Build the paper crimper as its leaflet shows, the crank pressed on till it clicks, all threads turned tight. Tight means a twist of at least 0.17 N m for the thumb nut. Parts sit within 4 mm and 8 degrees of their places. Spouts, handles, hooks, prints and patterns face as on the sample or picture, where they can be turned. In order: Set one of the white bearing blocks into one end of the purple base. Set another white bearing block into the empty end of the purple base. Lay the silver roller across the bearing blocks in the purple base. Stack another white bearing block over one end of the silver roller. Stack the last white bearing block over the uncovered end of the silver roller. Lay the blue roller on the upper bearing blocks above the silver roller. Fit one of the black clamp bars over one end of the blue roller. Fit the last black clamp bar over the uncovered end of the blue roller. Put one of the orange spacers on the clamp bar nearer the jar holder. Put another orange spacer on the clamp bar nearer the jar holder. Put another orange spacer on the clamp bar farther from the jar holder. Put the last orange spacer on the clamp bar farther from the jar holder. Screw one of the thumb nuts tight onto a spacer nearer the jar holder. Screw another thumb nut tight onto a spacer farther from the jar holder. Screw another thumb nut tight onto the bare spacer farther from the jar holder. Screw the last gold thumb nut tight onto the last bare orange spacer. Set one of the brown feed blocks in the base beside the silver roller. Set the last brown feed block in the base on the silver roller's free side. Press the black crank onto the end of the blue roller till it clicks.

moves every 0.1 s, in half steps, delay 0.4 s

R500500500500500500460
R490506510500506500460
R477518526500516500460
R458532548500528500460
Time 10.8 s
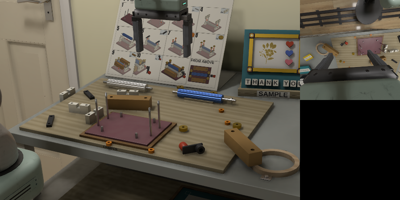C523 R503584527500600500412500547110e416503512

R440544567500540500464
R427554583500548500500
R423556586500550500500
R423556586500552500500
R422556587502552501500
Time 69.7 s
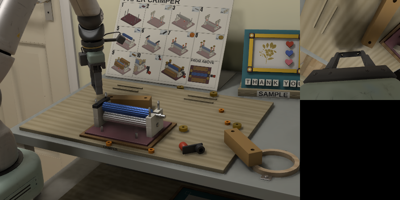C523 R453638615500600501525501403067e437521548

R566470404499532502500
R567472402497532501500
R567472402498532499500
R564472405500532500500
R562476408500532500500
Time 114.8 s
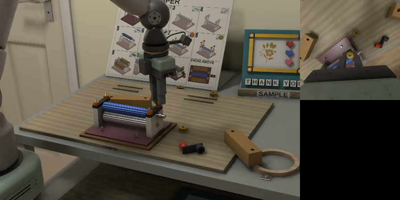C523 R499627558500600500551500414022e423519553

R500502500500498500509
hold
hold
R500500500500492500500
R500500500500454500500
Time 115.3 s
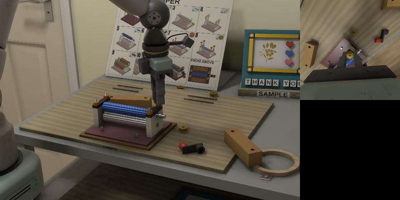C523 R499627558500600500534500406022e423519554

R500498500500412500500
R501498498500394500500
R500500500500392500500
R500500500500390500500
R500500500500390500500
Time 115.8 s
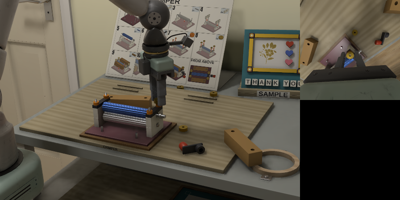C523 R499627559500600500548500412031e423519553

R500500500500390500500
R500500500500390500500
R500500500500392500500
R500500500500392500500
R500500500500390500500
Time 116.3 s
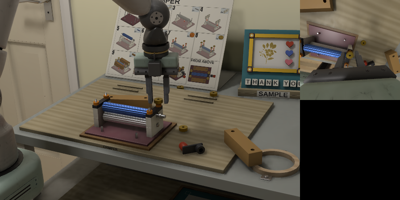C523 R499627558500600500600500496031e427515543

R500498500500390500500
R500500500500392500500
R500500500500392500500
R500500500500390500500
R500500500498390499500
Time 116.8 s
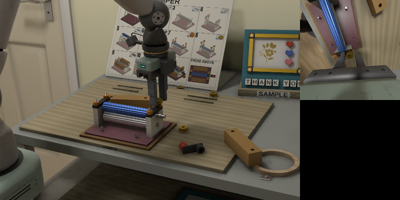C523 R499627558500600500562500579031e431513536

R500500500498390499500
R500500500500392500500
R500500500500392500500
R500500500500390500500
R500500500500390500500
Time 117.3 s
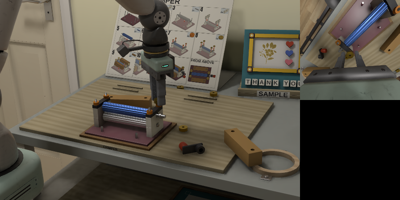C523 R499627558500600500453500588031e434512530

R500500500500392500500
R500500500498392499500
R500500500498390499500
R500500500500390500500
R500500500500390500500
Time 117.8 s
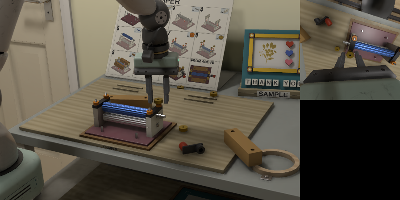C523 R499627558500600500401500514031e437512525

R500500500500390500500
R500500500500392500500
R501500498500392500500
R500500500500398500500
R500500500500438500500
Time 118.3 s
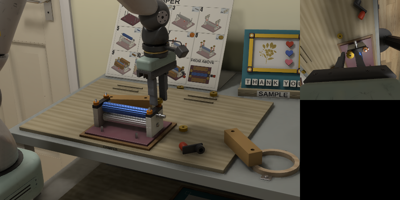C523 R499627558500600500447500415031e439512520

R500500500500478500500
hold
hold
R500500500500502500487
hold
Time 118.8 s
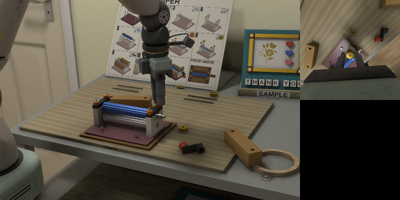C523 R499627558500600500532500405031e442513515

hold
hold
R500500500500508500500
R500500500500544500500
R500500500500584500500
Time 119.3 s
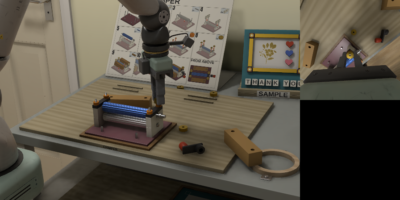C523 R499627558500600500534500406022e442513515

R500500500500602500500
R500500500500606500500
R500500500500606500500
R500500500500606500500
R499500502500606500500
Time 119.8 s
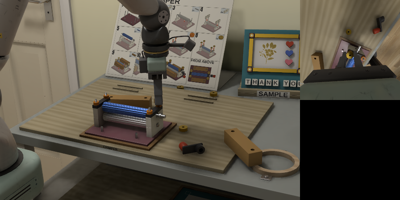C523 R499627558500600500501500400022e441512517

R499500502503606499500
R499500502503606499500
R500500500500604500500
R502500501500606500500
R502500501500606500500
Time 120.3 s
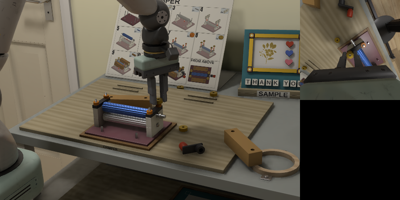C523 R499627558500600500411500455022e438512522

R502500501502606501500
R502500501502606501500
R502500501500606500500
R502500501500606500500
R502500501502606501500
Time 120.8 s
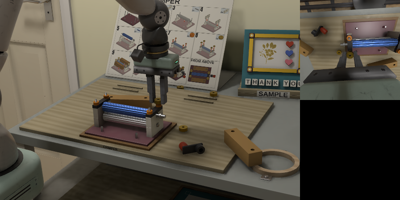C523 R499627558500600500414500552022e435512527

R502500501502606501500
R502500501500606500500
R502500501501606498500
R503500499501606498500
R503500499500606500500
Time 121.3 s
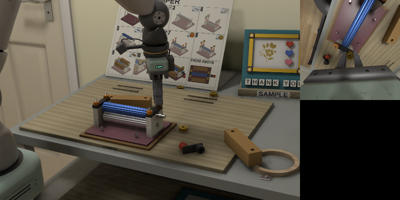C523 R499627558500600500499500600022e433512532

R503500499500606500500
R501502498501606498500
R501502498501606498500
R501502498500606500500
R501502498500608500500
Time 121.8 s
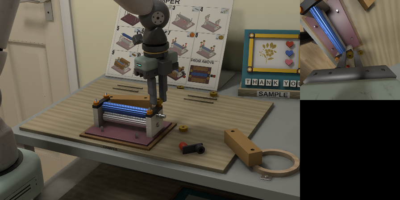C523 R499627559500600500584500554022e430513538

R500502500500608500500
R500502500500610500500
R500502500500610500500
R500502500500608500500
R500502500500600500500e479530555
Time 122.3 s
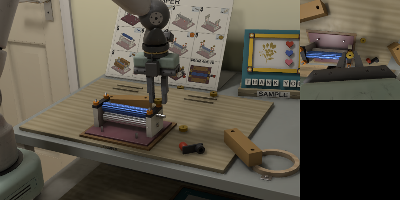C523 R499627558500600500595500469024e426516546

R500502500500562500500
R500502500500522500500
hold
R500502500500502500500
hold
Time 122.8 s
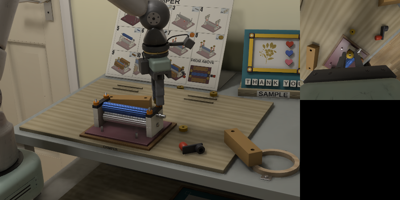C523 R499627558500600500520500402024e422521557

R500502500500500500510
R500502500500500500507
hold
hold
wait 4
R500500500500456500500
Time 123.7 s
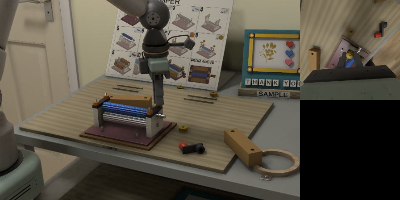C523 R499627558500600500515500401023e421522558

R500500500498414499500
R501498498498400499500
R500498500500396500500
R500500500500396500500
R500500500500398500500
R499500502500398500500
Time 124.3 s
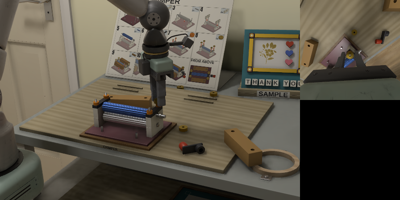C523 R499628558501600500546500411030e423520555

R500498500500406500500
R500500500500442500500
R500500500500480500500
hold
hold
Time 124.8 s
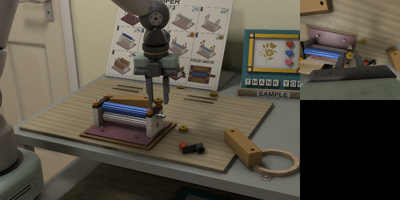C523 R499628558501600500599500489030e426516545

R500500500500500500488
hold
hold
hold
R500500500500506500495
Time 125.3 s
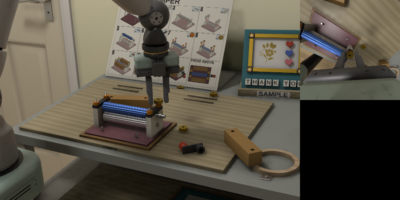C523 R499627558500600500599500515030e427515543

R500500500500534500500
R500500500500564500500
R500500500500576500500
R500502500500576500500
R500502500500580500500
R500502500500578500500
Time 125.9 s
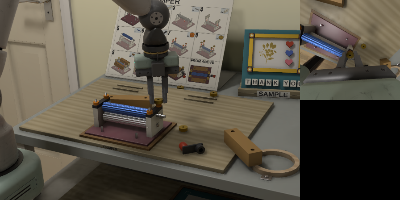C523 R499627558500600500599500511023e427515544

R500500500500568500500
R500500500500554500500
R502500501500536500500
R500500500500520500500
hold
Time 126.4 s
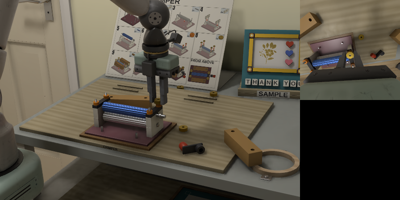C523 R499627558500600500578500438024e424518551

hold
R500502500500504500510
R500502500500504500509
hold
hold
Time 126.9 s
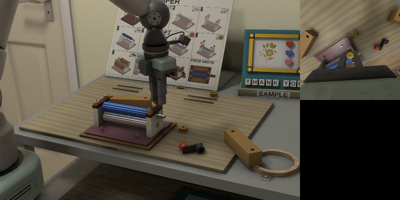C523 R499627558500600500557500418022e423519554

R500496500
R502478501500496500500
R505460507500486500500
R518460526500454500500
R533474548500420500505
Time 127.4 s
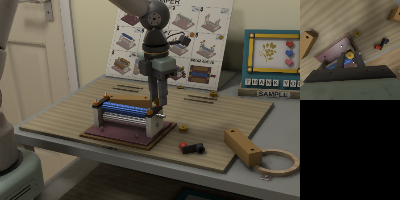C523 R499628558500600500555500417031e423519554

R542494557500404500500
R543510558500400500500
R543518558500398500500
R542522560500396500500
R542522560502396501500
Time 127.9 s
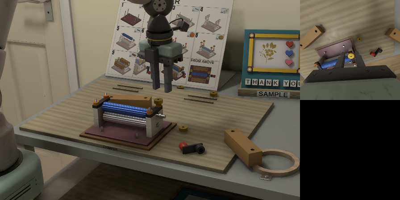C523 R502620562500600500575500433031e424518551

R542520560503396499500
R543520558501398498500
R541520559501398498500
R542522560500396500500
R543520558500398500500
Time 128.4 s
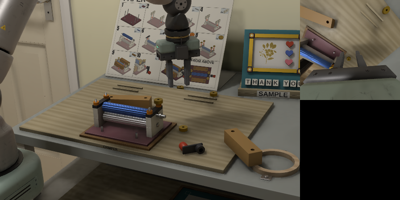C523 R515624580499600500594501534036e438526555

R543522558500398500500
R543522558501396498500
R542522560503396499500
R542522560502398501500
R541524554500402500500
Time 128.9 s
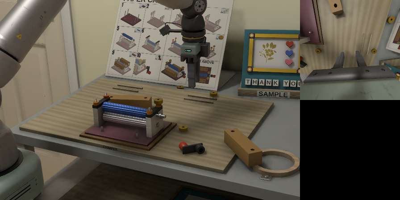C523 R527630597500600499524501597036e452539557

R537526550501410498500
R527524538501434498500
R517522523501462498500
R508512511501482498500
hold
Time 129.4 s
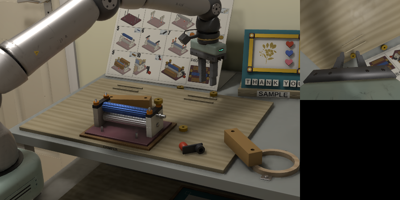C523 R538636613499600499433500574036e467561561

hold
hold
hold
R502516501500498500500
R502532501500496500500
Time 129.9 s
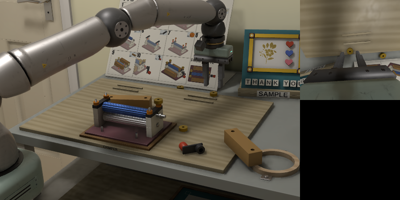C523 R542641618500600500412500547036e471576563

R502534501500496500500
R500526500500496500500
R500518500
R500510500
R500504500
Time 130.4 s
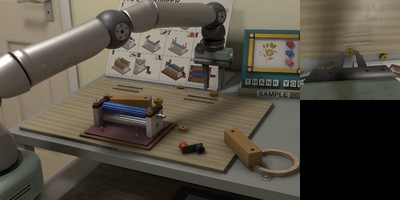C523 R542644619500600500411500546036e471578563

hold
R500500500500500500482
hold
hold
hold
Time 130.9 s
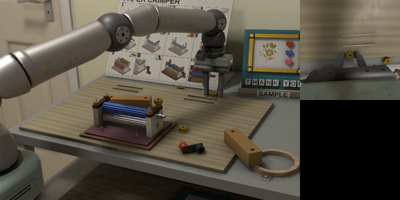C523 R542649619500600500410500544036e472579563

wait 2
R491482495500492500500
R481464489500480500500
R459458480500458500500
R441468470500440500500
R426468464500426500500
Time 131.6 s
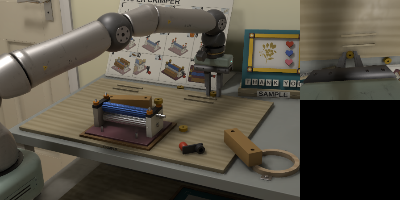C523 R542649619500600500410500544023e472579563

R413470454500412500500
R403474449499402502500
R399474447497400501500e452406446
R400474449497398501500
R398472449499398502500
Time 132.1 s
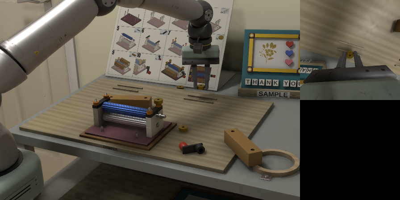C523 R530639612501600500400501500023e464552557

R399474447499398502500
R401474448499398502500
R400472449499398502500
R401472448500398500500
R403476449500400500500
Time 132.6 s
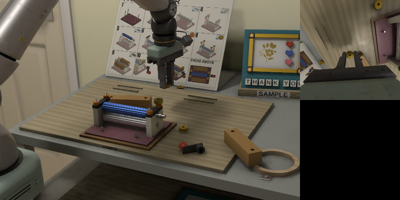C523 R503632598501600500442501418023e451526541

R408480452497406501500
R420488458497418501500
R445500472499444502500
R471506486499470502500
R489504496499488502500
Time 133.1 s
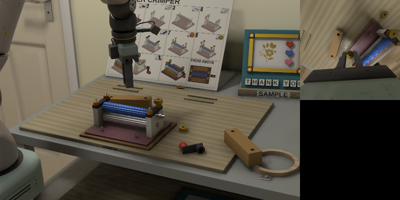C523 R475624584501600501535501406023e435511524

hold
hold
hold
hold
R500508500
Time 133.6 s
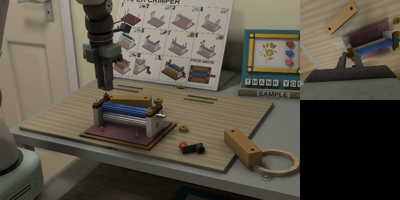C523 R462623578500600500573500432023e426507518

R500514500
R502514501
R500512500
R500510500
R500506500500506500500
R500502500500544500500
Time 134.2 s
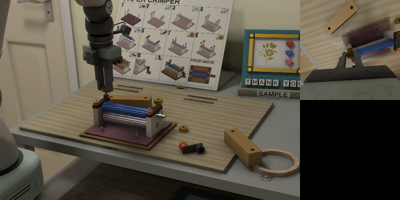C523 R462625578500600500573500432023e427507519

R500502500500588500500
R500502500500606500500
R500502500500608500500
R500502500502610501500
R500502500502610501500
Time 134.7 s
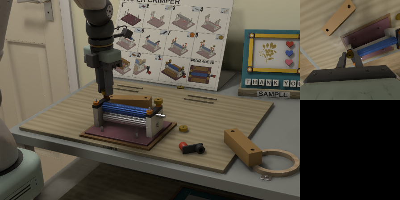C523 R462627578500600500563500422023e428507520

R500502500500610500500
R500502500500610500500
R500502500500610500500
R500502500500610500500
R500502500502608501500
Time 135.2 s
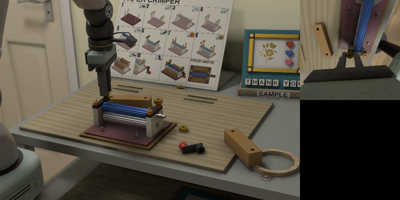C523 R462627578500600500467500406023e425507523

R500502500502608501500
R500502500500610500500
R500502500499608502500
R500502500499608502500
R500502500502608501500
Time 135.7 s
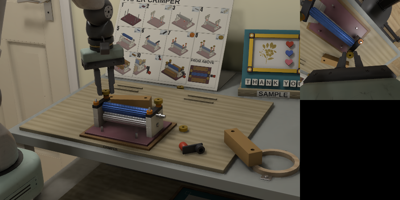C523 R462627578500600500402500481023e422507525

R500502500502610501500
R500502500501608503500
R500502500501608503500
R500502500502610501500
R500502500500610500500
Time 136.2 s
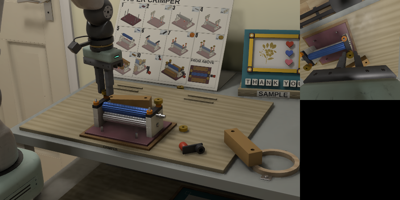C523 R462627578501600500433500574023e419507527

R500502500500608500500
R500502500502608501500
R500502500502608501500
R500502500500608500500
R500502500500608500500
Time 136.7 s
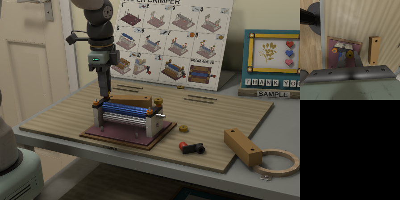C523 R462627578500600500520500598023e417507529

R500502500500608500500
R500502500500608500500
R500502500500608500500
R502502501502602501500
R502502501502564501500
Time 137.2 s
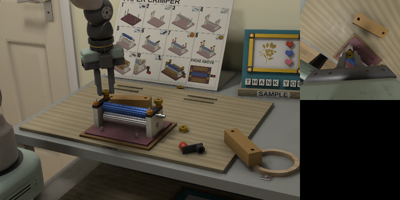C523 R462627578500600500597500523023e414507531

hold
hold
hold
R502502501500500500510
R502502501500500500507
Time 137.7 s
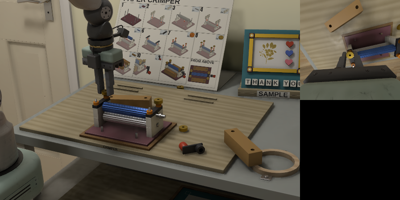C523 R462627578500600500579500439023e412507534

R500502500
hold
R500500500500474500500
R500500500500430500500
R500500500500400500500
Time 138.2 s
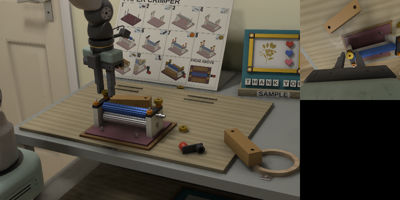C523 R463627578500600500578500437030e412507534

R500500500500392500500
R500498500500390500500
R500498500500390500500
R500500500500390500500
R500502500500390500500
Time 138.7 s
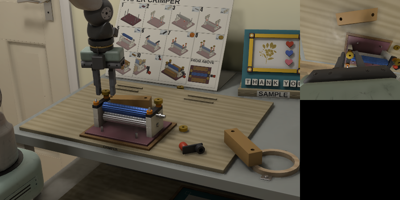C523 R462627578500600500598500478030e413507533

R500500500500390500500
R500500500500392500500
R500500500500390500500
R500500500500390500500
R500500500500392500500
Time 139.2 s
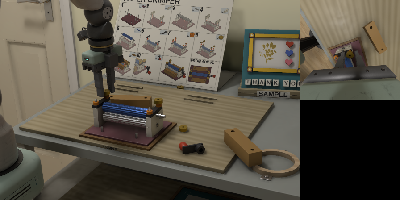C523 R462627578500600500560500580030e416507531

R500500500501390498500
R500500500501390498500
R500500500500392500500
R500500500500392500500
R500500500500390500500
